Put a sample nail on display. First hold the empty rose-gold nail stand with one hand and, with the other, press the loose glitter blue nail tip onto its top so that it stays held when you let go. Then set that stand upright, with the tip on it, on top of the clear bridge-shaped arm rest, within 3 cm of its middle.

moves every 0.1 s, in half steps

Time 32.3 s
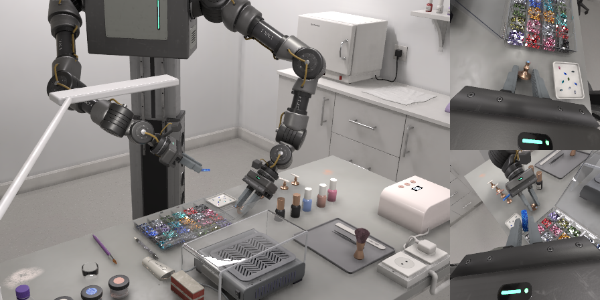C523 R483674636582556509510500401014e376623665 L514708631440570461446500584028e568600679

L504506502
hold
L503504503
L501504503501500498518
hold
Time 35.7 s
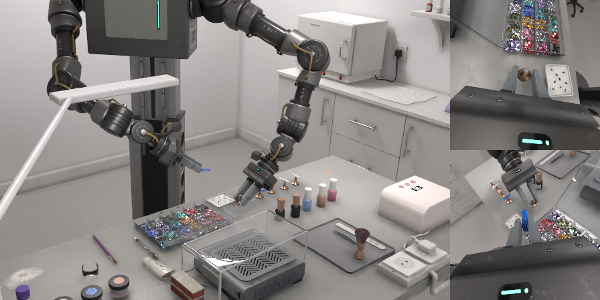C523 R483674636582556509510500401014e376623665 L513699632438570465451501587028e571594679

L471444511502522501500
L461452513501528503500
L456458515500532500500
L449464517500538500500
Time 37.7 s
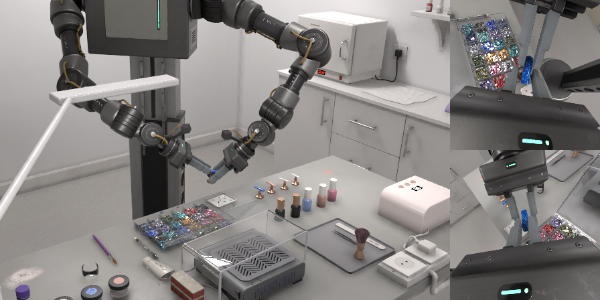C523 R490676637582556509510500401014e384621665 L490684637428569492489500599028e569585669

R500508500e501492494
R500506500e499494493
R500504500e500496496
Re499498497
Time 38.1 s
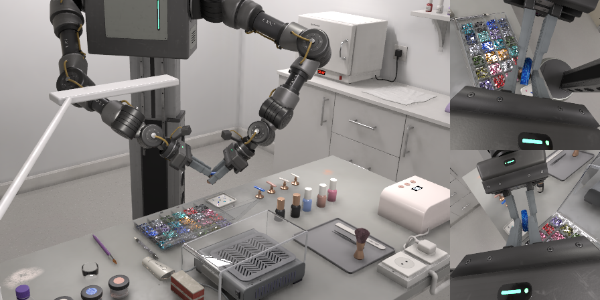C523 R490677637582556509510500401014e384620664 L490684637429570492489500599028e569585669

hold
hold
hold
R500502500500500500514
hold
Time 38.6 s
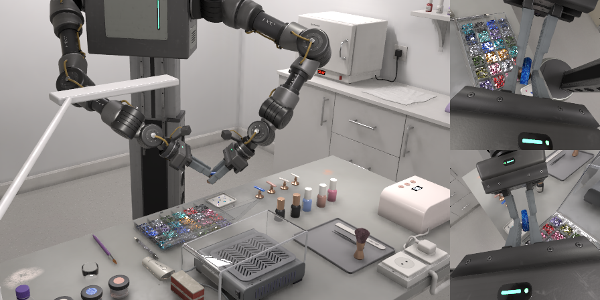C523 R490677636582556509510500401017e384620664 L490684637429570492489500599028e569585669

hold
hold
R491490500
R475474497
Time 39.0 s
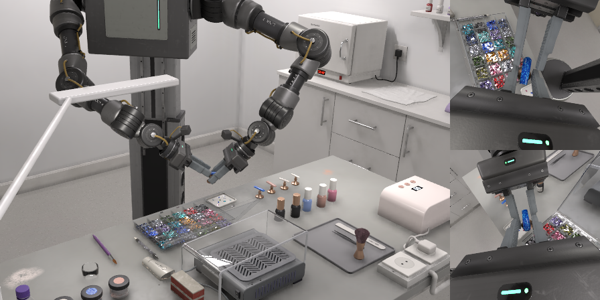C523 R490676637582556509510500401028e383620664 L490684637428569492489500599028e569585669

R451456496499500502522 L508496497500498500500
R429440492500500504500 L523492488500496500500
R416436491499498506500 L533480465500486500500
R416440491499498508500 L531468431500474500500
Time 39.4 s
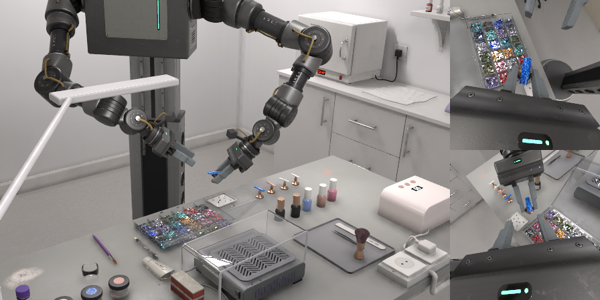C523 R476665635581559508510500401050e369619660 L495681632429569488483500599028e570583671

R430454495499498506500 L525458404500464500500
R450466495500500504500 L523454390498460499500
R469480497501500503500 L523454390498460499500
L525456391500460500500
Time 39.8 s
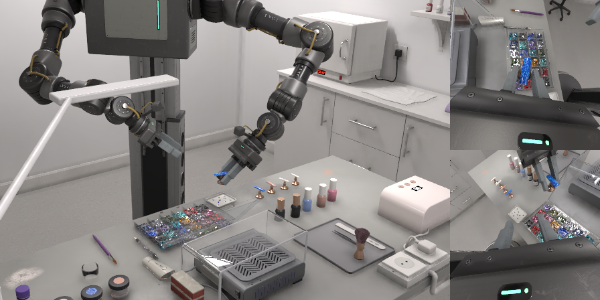C523 R466659634579561508510500401050e358616658 L499673611435569470458500591028e571580671

L526456389500460500500
L525458391500460500500e487488475
R500498500 L526460389498460499500
L526462389498460499500
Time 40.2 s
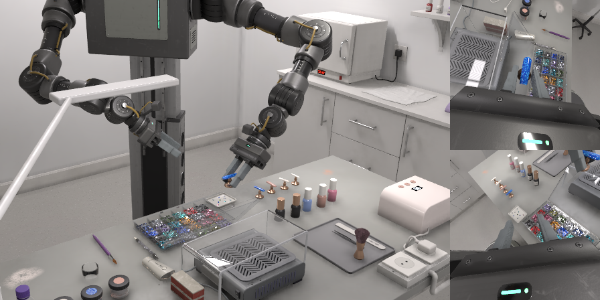C523 R467659634579561508511500401050e358615658 L505665589445569453435500576028e569578666

L528472394500460500500
L529484397500462500500
L529506401500462500500
L530526404501462498500
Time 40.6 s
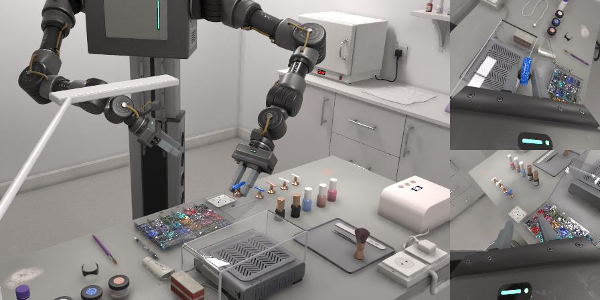C523 R466659634579561508510500401050e358615658 L511663569459569441418499557028e563580659

L528544412499462497500
L527552420499464497500
L523556434498470499500
L520552445500482500500
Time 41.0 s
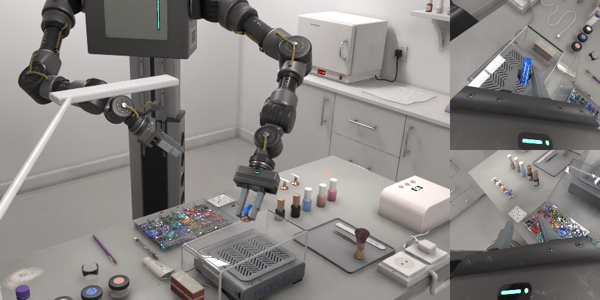C523 R466659634579561508510500401050e358615658 L515671555472569434408500539028e552588651

L515548461
L509540475
L502528490
L501514498
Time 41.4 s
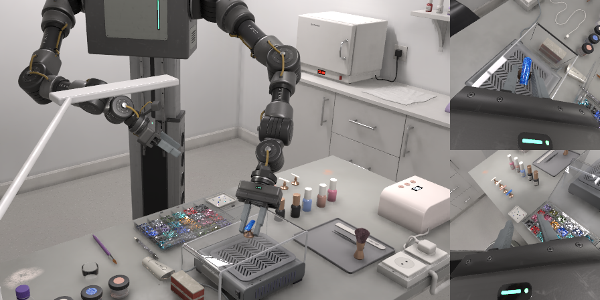C523 R466659634579561508510500401050e358615658 L517679549474570433407500536028e544594647

hold
hold
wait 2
R500500500 L502500501
L503502503
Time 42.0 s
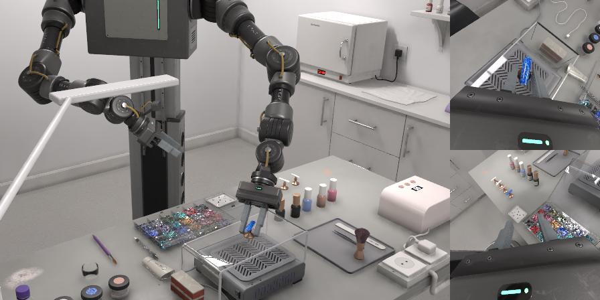C523 R466659634579561508510500401050e358615658 L518680549474570433407500536028e543595647

L505504504
L503504503
L502504501
L500504500
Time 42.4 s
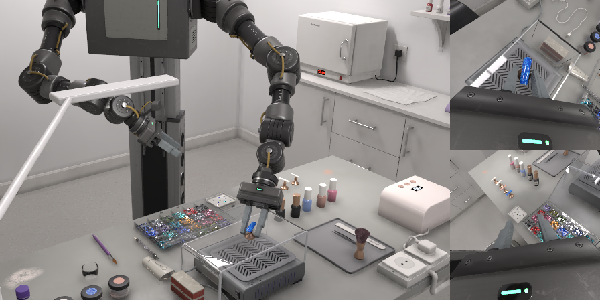C523 R467659634579561508511500401050e358615658 L518681550474570433407500536028e544595647

L500504500
L500504500
L499504502
L499504502
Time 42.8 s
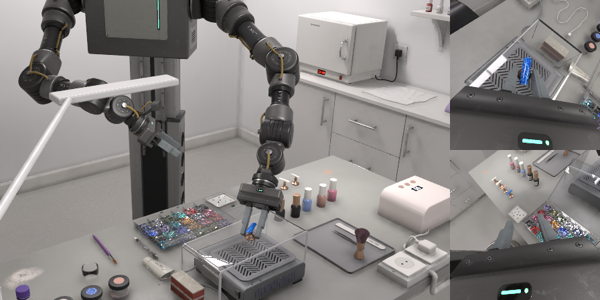C523 R466659634579561508511500401050e358615658 L518681550474569433407500536028e543596647

L500500500
L500500500
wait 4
L500500500500500500518
hold
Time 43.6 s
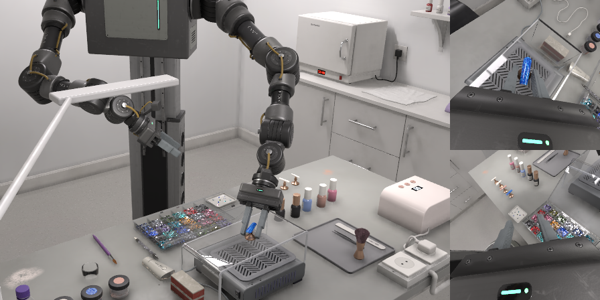C523 R466659634579561508511500401050e358615658 L518681550474570433407500536028e543596647

hold
hold
hold
hold
L497498501
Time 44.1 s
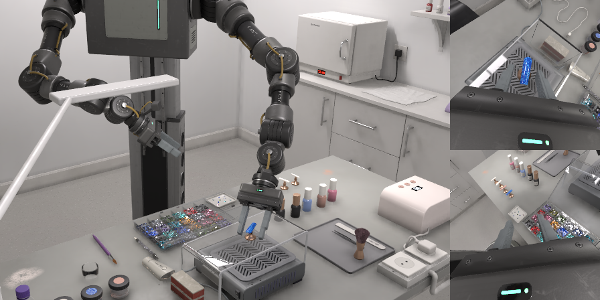C523 R466659634579561508511500401050e358615658 L518682550474570433407500536046e543596647

L500482509
L505462518
L516438533
L519424550
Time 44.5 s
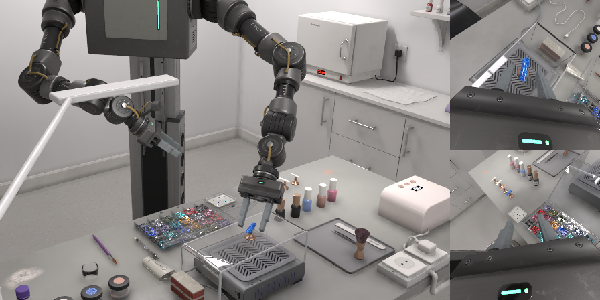C523 R466659634579561508511500401050e358615658 L519675553474570433407500536046e550591650

L523418556
L520424553
L514440541
L509458528
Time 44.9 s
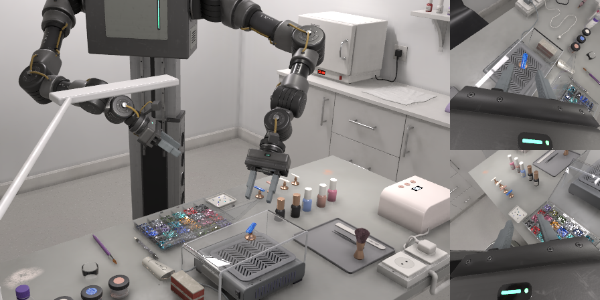C523 R467659634579561508511500401050e358615658 L523662562474569433407500536046e563580660

L504478515
hold
hold
hold
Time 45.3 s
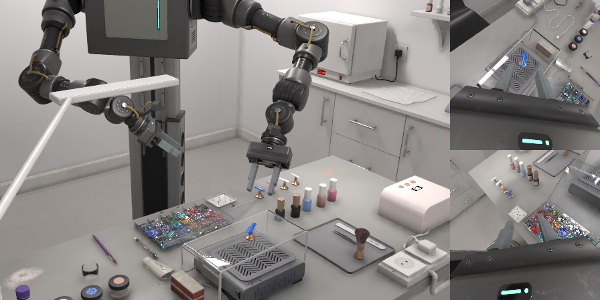C523 R467659634579561508511500401050e358615658 L524658565474570433407500536046e565579661

hold
hold
hold
hold
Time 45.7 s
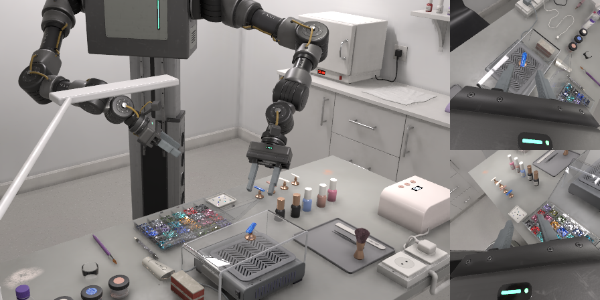C523 R466659634579561508511500401050e358615658 L524658565474570433407500536046e565579661

hold
hold
hold
hold
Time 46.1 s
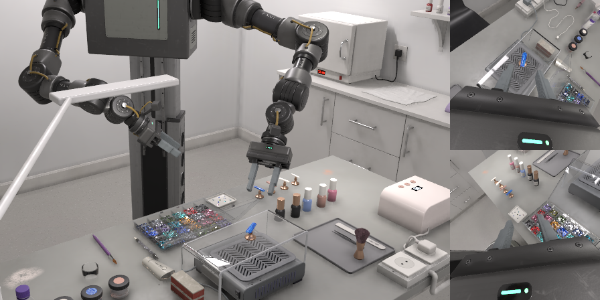C523 R466659634579561508511500401050e358615658 L524658565474570433407500536046e565579661

done
